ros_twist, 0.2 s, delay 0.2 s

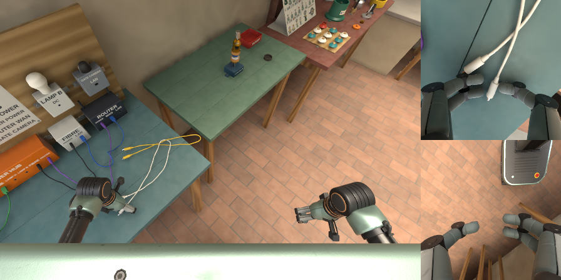R 262 -342 78, 0 0 -100, 0 100 0, 36, tips 0 -27 130, 12 26 131, -12 26 131. L 311 334 -1, 0 0 -100, -30 -96 0, 22, tips 0 20 129, 12 -19 130, -12 -18 130. Base. Head 0 58. Camera 118 -1 817, 52 0 -85, 0 -100 0

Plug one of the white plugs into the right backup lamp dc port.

right_twist: {linear: {x: 0.002, y: 0.001, z: 0.000}, angular: {x: 0.00, y: 0.00, z: 0.00}}
right_gripper: {position: 0.036}
right_thumb: {thumb_x: 0.000, thumb_y: 0.000, thumb_z: 0.000}
right_index: {index_x: 0.000, index_y: 0.000, index_z: 0.000}
right_middle: {middle_x: 0.000, middle_y: 0.000, middle_z: 0.000}
left_twist: {linear: {x: 0.004, y: -0.008, z: 0.005}, angular: {x: 0.00, y: 0.00, z: -0.49}}
left_gripper: {position: 0.022}
left_thumb: {thumb_x: 0.000, thumb_y: 0.000, thumb_z: 0.000}
left_index: {index_x: 0.000, index_y: 0.000, index_z: 0.000}
left_middle: {middle_x: 0.000, middle_y: 0.000, middle_z: 0.000}
cmd_vel: {linear: {x: 0.000, y: 0.000}, angular: {z: 0.00}}
head: {pan: 0.00, tilt: 0.00}
